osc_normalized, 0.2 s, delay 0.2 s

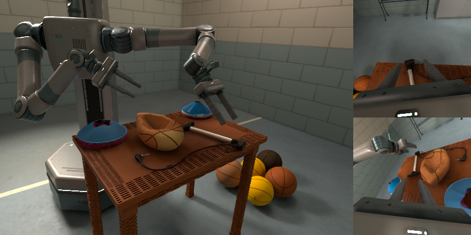R 346 366 795, 1 88 -47, 63 -38 -68, 42. L 453 748 729, 48 54 -70, 77 -64 3, 79. Camera 1219 564 1021, -93 -2 -36, -4 100 4

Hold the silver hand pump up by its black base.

[-0.020, 0.045, -0.060, 0.001, 0.009, -0.001, 0.35, 0.003, 0.019, -0.048, 0.000, 0.000, 0.000, -0.23]
